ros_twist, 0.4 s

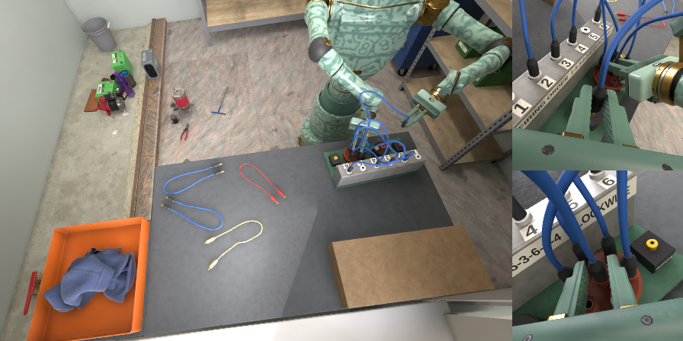R 663 -23 81, 83 -15 -54, -18 -98 0, 22. L 591 135 186, 57 -67 -48, -76 -65 0, 14. Base. Camera 1276 -300 1028, -44 -13 -89, -14 99 -7

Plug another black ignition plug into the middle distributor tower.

right_twist: {linear: {x: -0.088, y: 0.016, z: 0.021}, angular: {x: 0.01, y: -0.01, z: 0.01}}
right_gripper: {position: 0.022}
left_twist: {linear: {x: 0.000, y: 0.000, z: 0.000}, angular: {x: 0.00, y: 0.00, z: 0.00}}
left_gripper: {position: 0.000}
cmd_vel: {linear: {x: 0.000, y: 0.000}, angular: {z: 0.000}}
